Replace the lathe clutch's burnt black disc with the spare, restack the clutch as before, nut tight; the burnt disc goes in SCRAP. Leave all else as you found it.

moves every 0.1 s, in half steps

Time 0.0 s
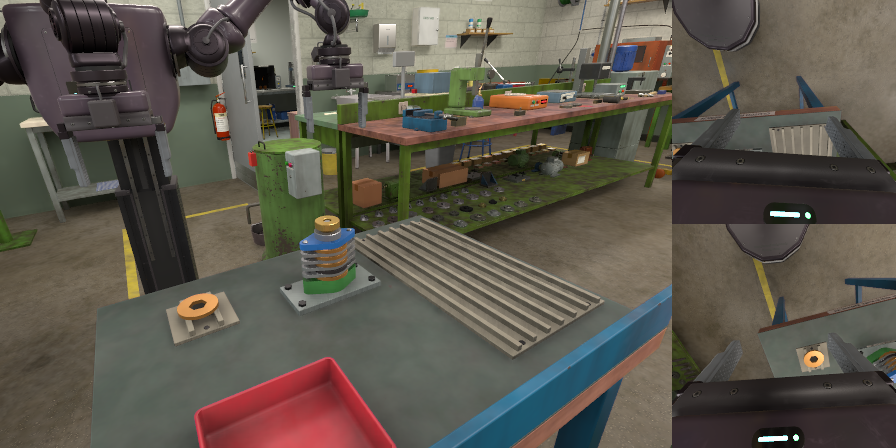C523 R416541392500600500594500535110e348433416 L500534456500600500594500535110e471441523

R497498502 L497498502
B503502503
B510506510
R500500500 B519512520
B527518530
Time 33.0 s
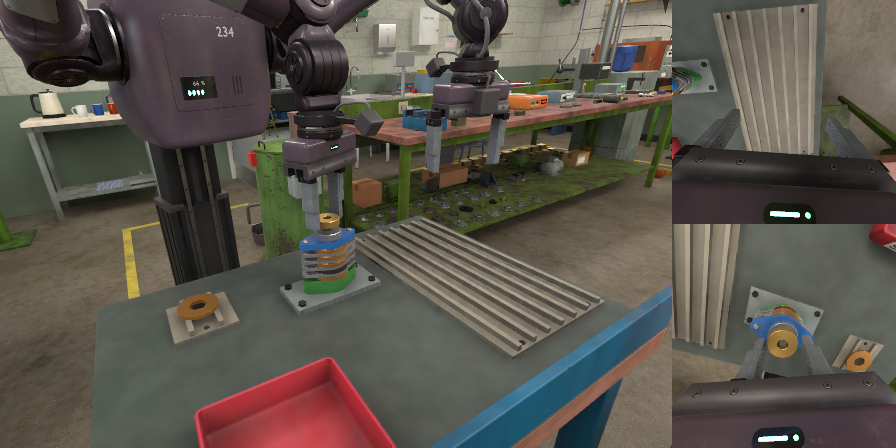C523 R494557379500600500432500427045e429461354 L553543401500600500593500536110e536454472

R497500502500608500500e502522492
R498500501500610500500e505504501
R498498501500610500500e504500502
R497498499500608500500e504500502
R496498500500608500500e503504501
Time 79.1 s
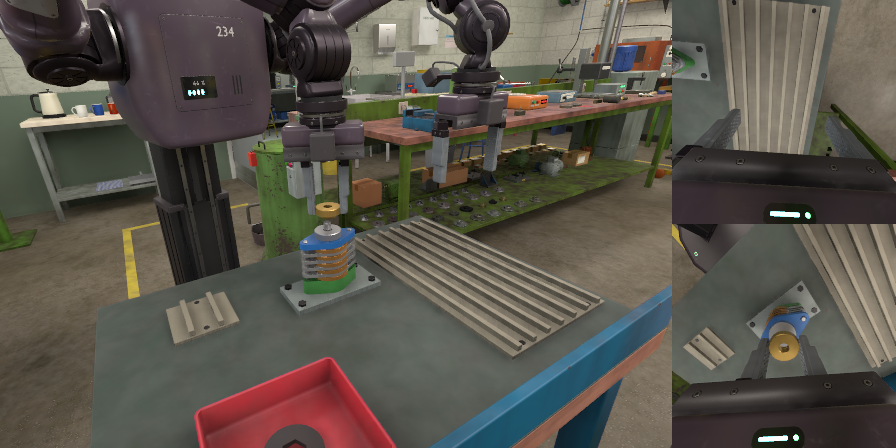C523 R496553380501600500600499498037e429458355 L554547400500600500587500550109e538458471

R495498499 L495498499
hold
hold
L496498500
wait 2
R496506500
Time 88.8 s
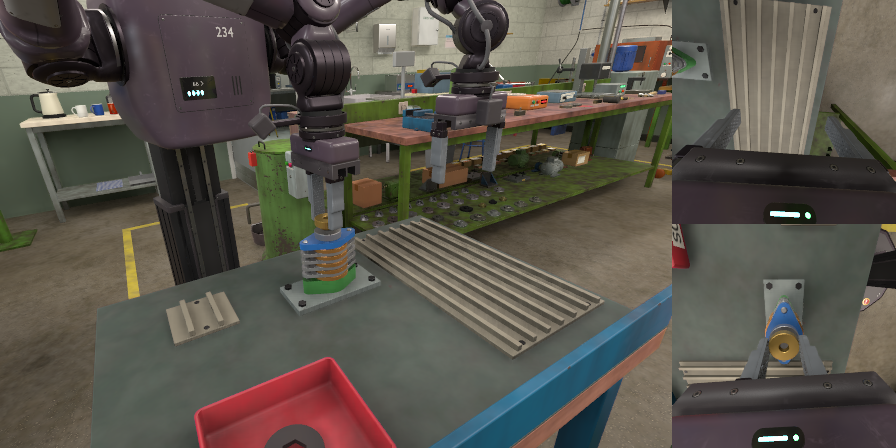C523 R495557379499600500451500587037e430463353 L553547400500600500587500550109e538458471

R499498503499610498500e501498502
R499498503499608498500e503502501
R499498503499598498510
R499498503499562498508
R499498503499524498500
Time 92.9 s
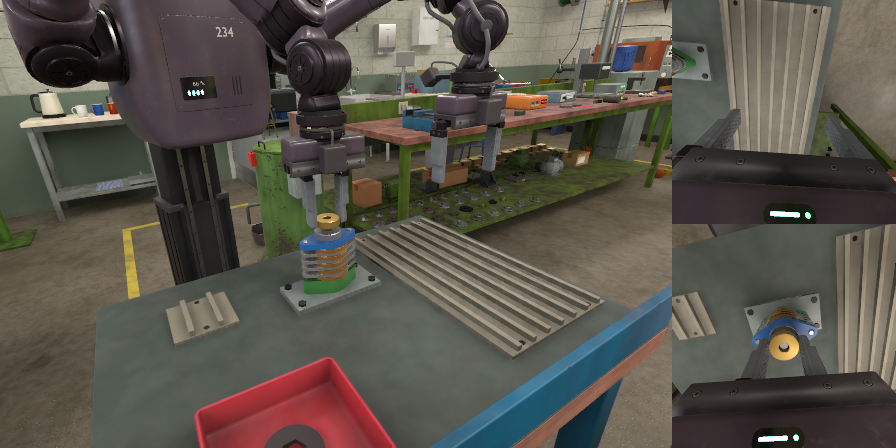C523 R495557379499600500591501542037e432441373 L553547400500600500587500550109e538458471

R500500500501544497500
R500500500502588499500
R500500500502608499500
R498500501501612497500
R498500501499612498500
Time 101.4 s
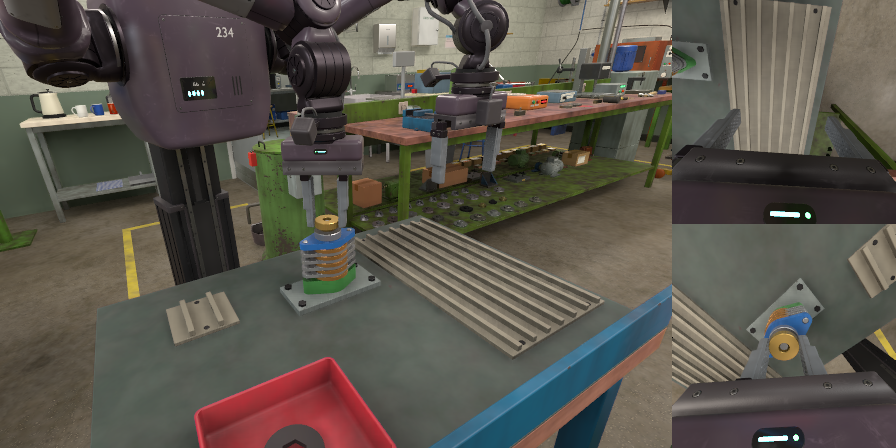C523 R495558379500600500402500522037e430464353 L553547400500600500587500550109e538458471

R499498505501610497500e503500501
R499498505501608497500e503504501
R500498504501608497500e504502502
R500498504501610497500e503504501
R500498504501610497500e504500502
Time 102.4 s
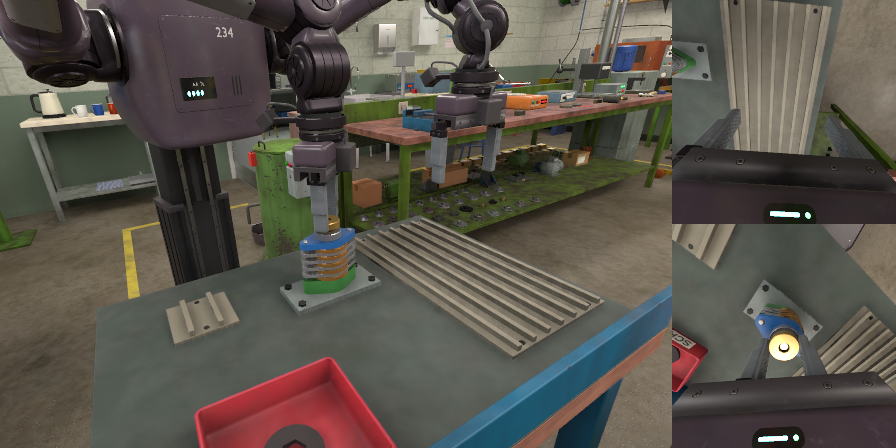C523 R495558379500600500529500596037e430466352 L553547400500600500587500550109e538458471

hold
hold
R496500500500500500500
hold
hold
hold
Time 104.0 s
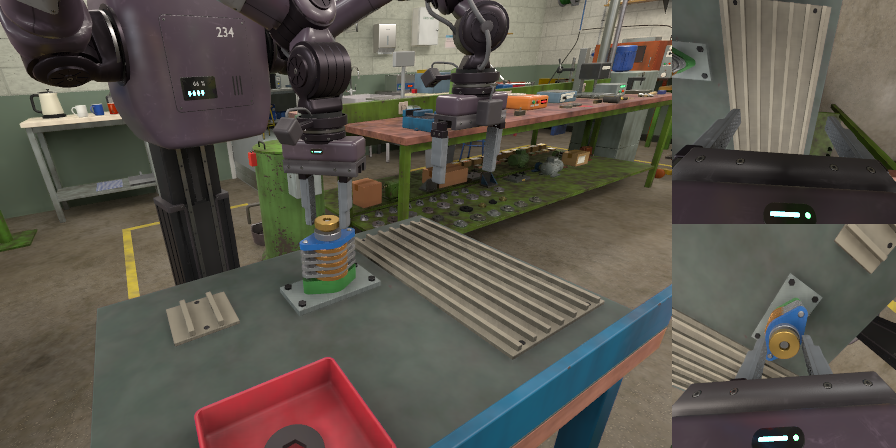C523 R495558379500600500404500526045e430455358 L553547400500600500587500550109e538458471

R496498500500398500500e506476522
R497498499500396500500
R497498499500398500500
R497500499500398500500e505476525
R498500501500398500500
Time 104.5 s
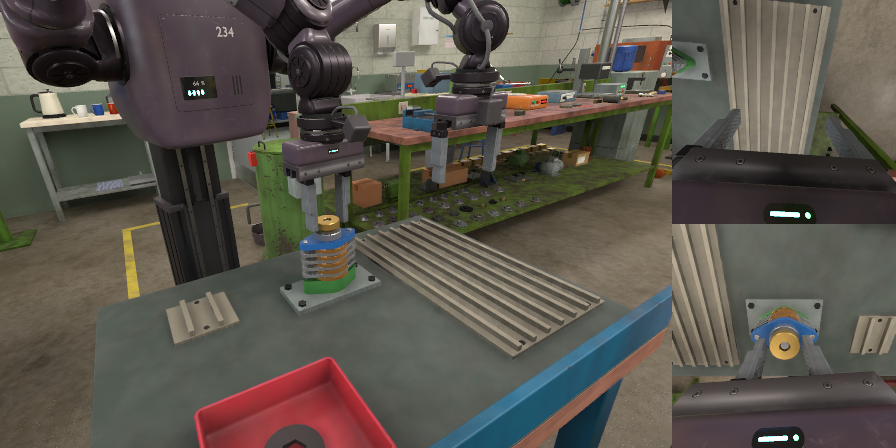C523 R495558379500600500425500434045e431448364 L553547400500600500587500550109e538458471

R498498501500398500500e504486519
R496498500500398500500e502492511
R496498500500398500500e501500502
R497498499500398500500e501506495
R497500499500398500500e503504498
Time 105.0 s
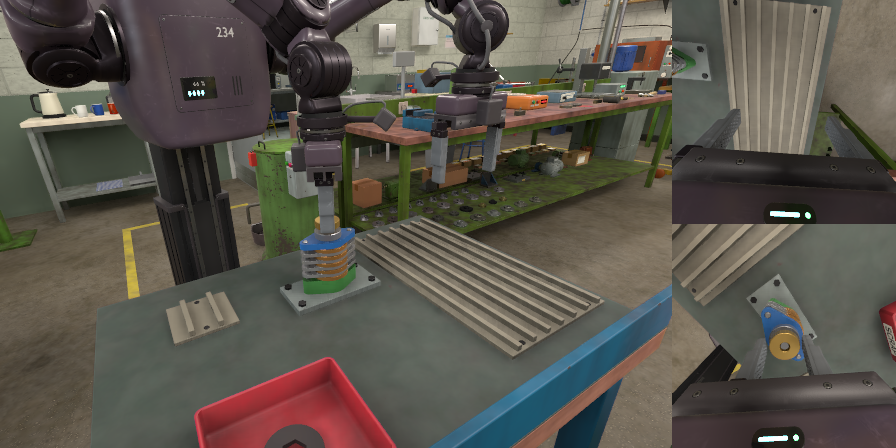C523 R495558379500600500513500401045e431446367 L553547400500600500587500550109e538458471

R498498501500398500500e502502499
R497498502500398500500
R496498500500398500500e503500501
R497498499500398500500e502510492
R497500499500398500500e503506498
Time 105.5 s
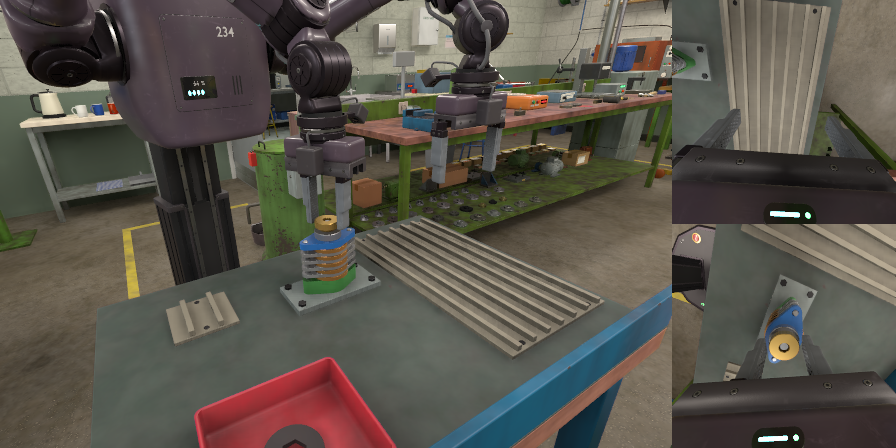C523 R495558379500600500589500455045e431445367 L553547400500600500587500550109e538458471

R497500499500396500500e504502502
R498498501500398500500
R497498502500402500500
R497498502500412500460
R496498500500444500460
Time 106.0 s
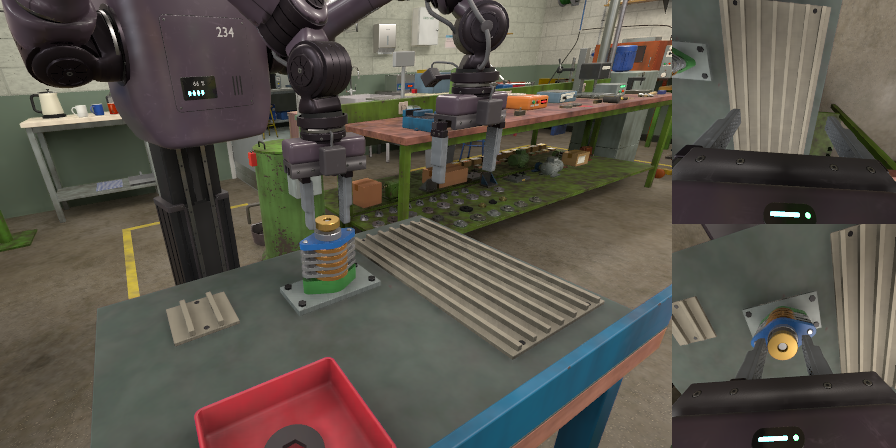C523 R495558380500600500591500541045e432442371 L553547400500600500587500550109e538458471

R497500499500478500460
R496500498500494500500
R500498500501504497463
R500498500501544497500
R500500500500586500500
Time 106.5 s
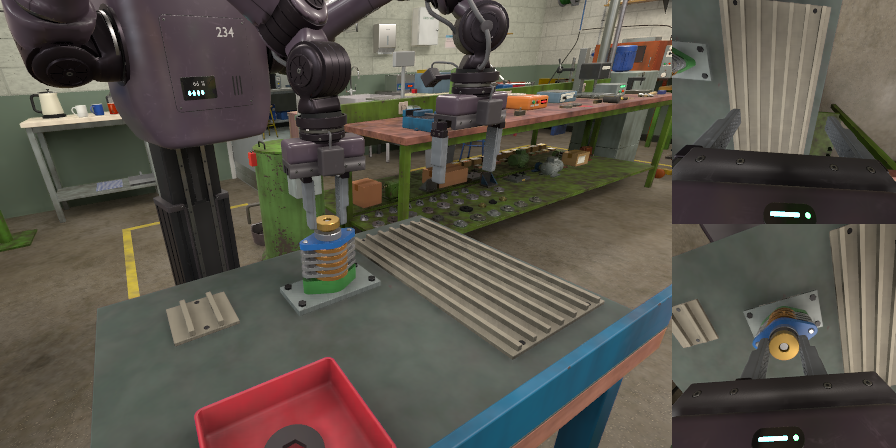C523 R495558379500600500594500534037e432442371 L553547400500600500587500550109e538458471

R500500500502606499500
R498500501501612497500
R498500501499612498500
R497500499499610498500
R497500499501608497500
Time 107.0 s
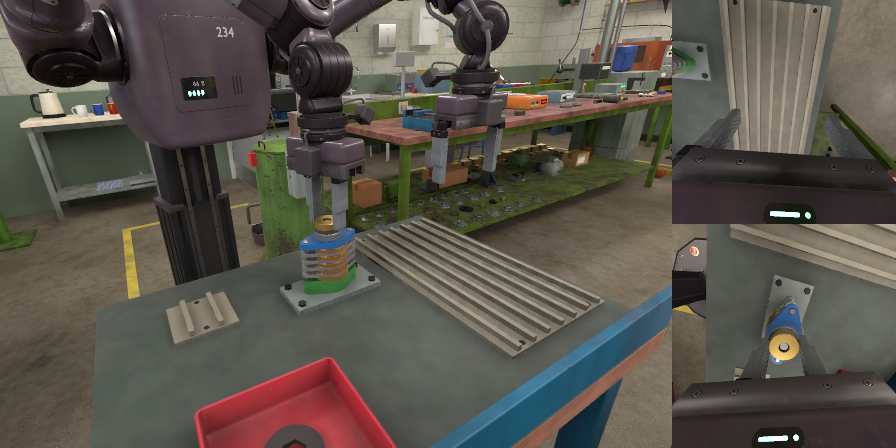C523 R495558379499600500570500429037e431450362 L553547400500600500587500550109e538458471

R497500499501610497500e498528478
R497500502499610498500
R497500502499608498500
R497500502500608500500
R497500502500610500500
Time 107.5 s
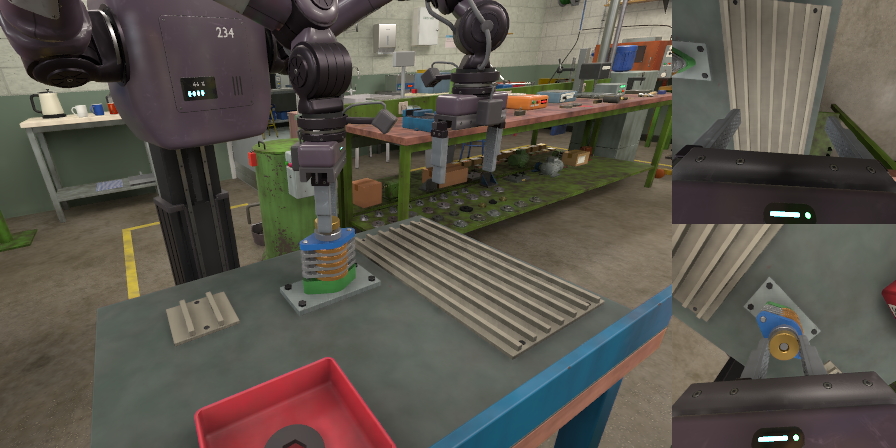C523 R495558379500600500484500401037e430458356 L553547400500600500587500550109e538458471

R497500502502608499500
R497500502501608497500e502526487
R498500504499610498500
R498500504502610499500e503516493
R498500504502608499500e502506499
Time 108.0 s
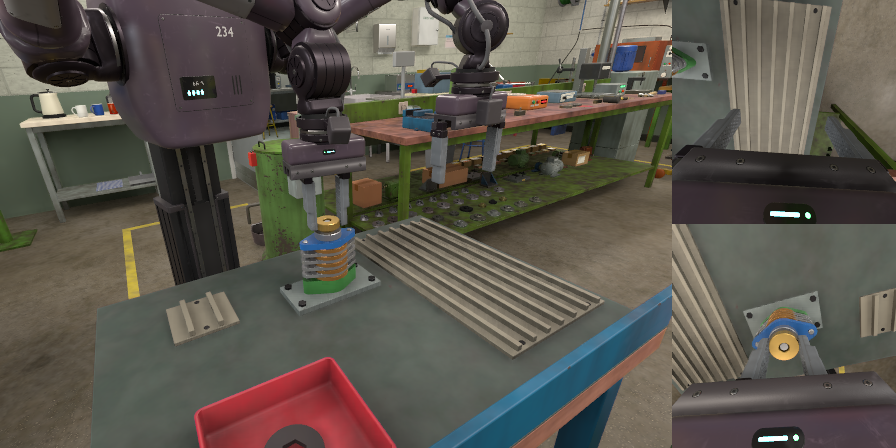C523 R495558379500600500403500474037e430464353 L553547400500600500587500550109e538458471

R498500504502608499500e503502501
R498500504502610499500e502504499
R498500504501610497500e503502501
R499500505501608497500e499504498
R500500504501608497500e503504501
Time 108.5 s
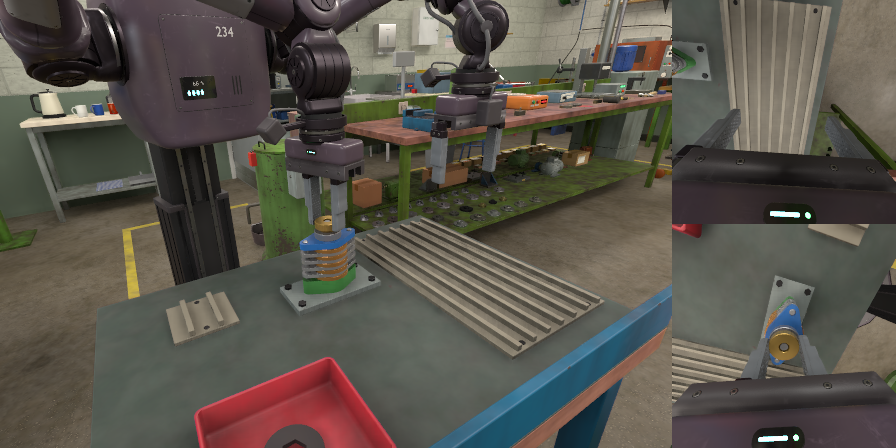C523 R495558379500600500429500570037e430464353 L553547400500600500587500550109e538458471

R500500504501610497500e503504501
R500498504501610497500e503502501
R499498503501610497500e502504499
R499498503502608499500
R499498503500590500500
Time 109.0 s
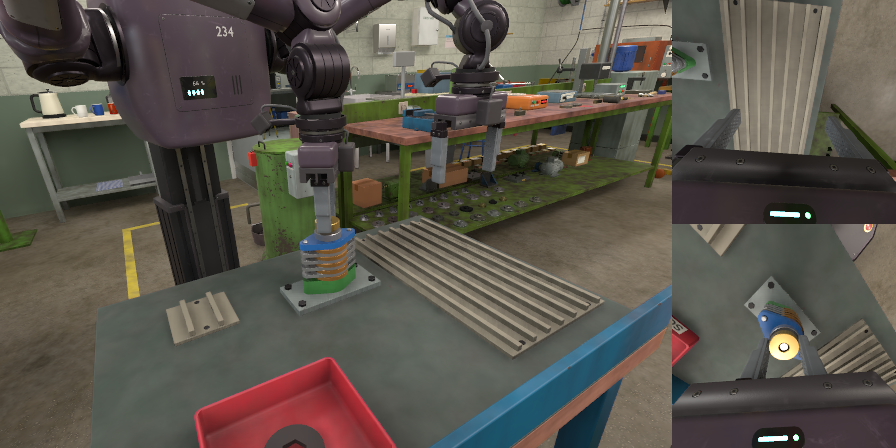C523 R495558379500600500521500598037e430465352 L553547400500600500587500550109e538458471

R499498503500564500500e502506499
R499498503501536497500
hold
hold
R499498503500504500519
hold
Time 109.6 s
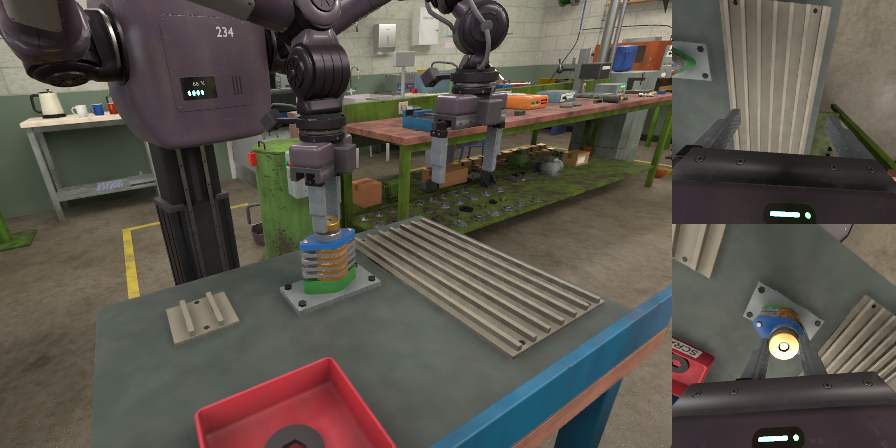C523 R495558379500600500541500591037e430466352 L553547400500600500587500550109e538458471

hold
hold
hold
hold
R495498499500500500534
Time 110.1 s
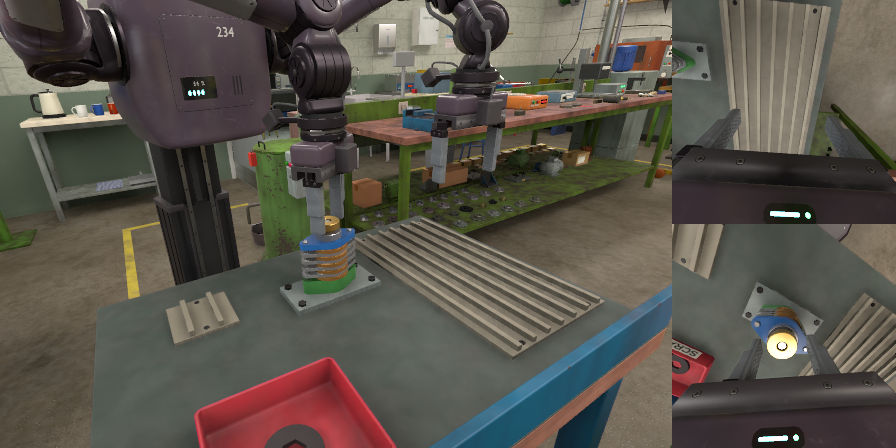C523 R496558379500600500542500591056e430466352 L553547400500600500587500550109e538458471

R496486500
R496468500e495476508
R491444501500496500500e486450515
R485426502500490500500e476442514
R465422504500480500500e461438512
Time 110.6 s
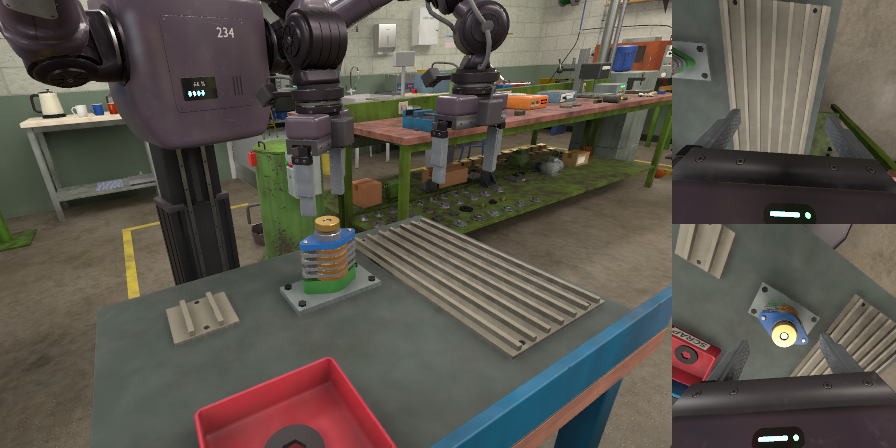C523 R494549379500600500540500592090e426457354 L553547400500600500587500550109e538458471

R449432505500470500500e450440509
R453452503500468500500e455458503
R464470503501472502500e470478501
R482486501501484502500
hold
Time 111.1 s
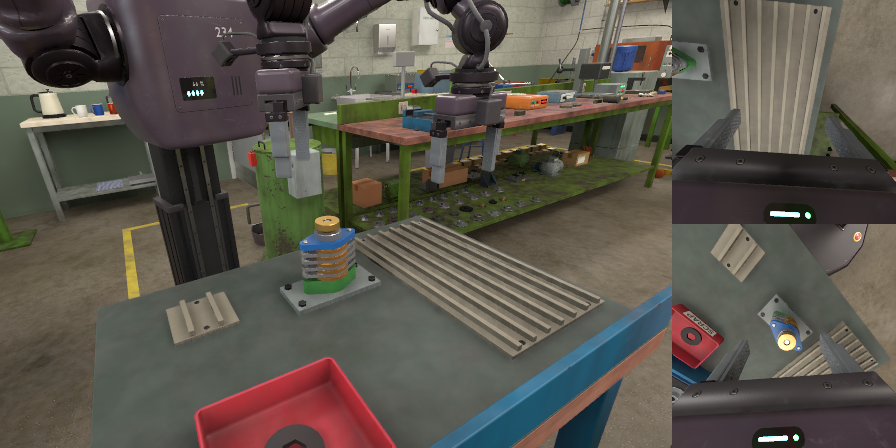C523 R484535380500600500515500599090e416446355 L553547400500600500587500550109e538458471

hold
hold
hold
hold
hold
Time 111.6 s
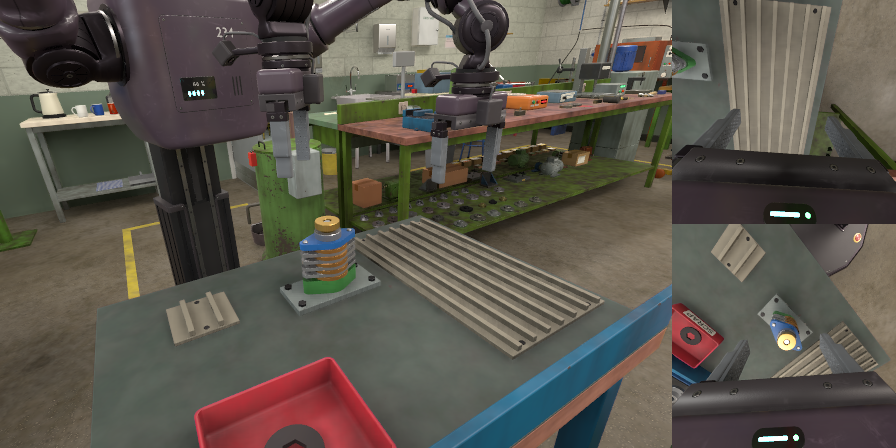C523 R485535380500600500515500599090e416446356 L553547400500600500587500550109e538458471

hold
hold
hold
hold
hold
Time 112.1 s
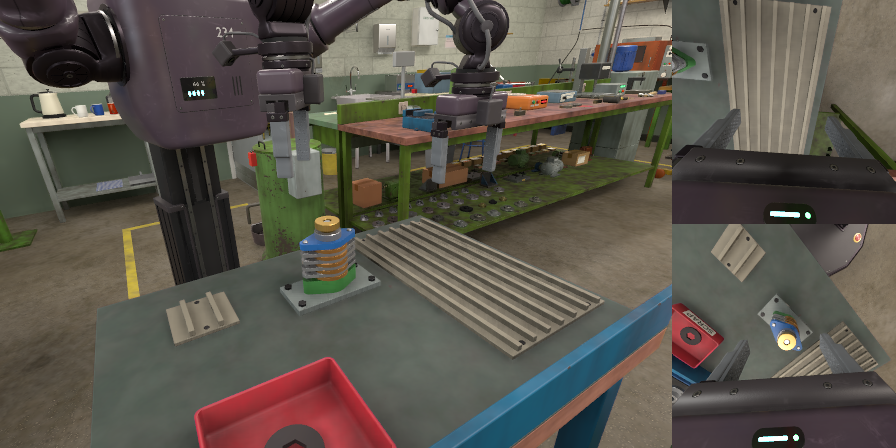C523 R485535380500600500516500599090e416446356 L553547400500600500587500550109e538458471

hold
hold
hold
hold
hold
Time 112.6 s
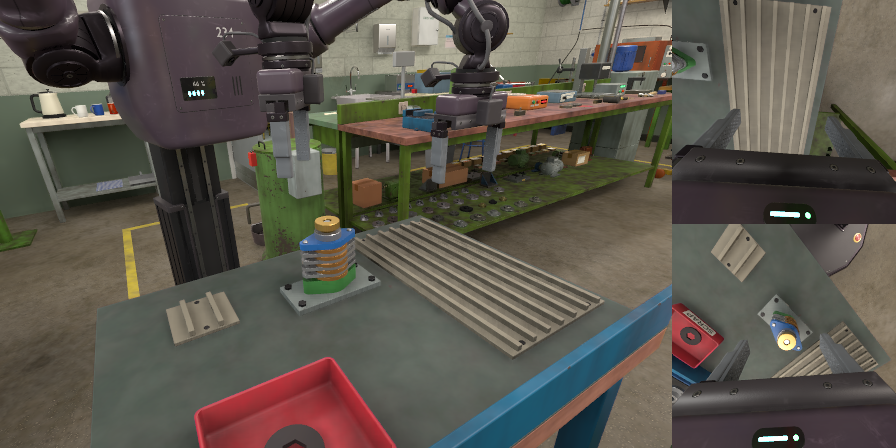C523 R485535380500600500516500599090e416446356 L553547400500600500587500550109e538458471

done
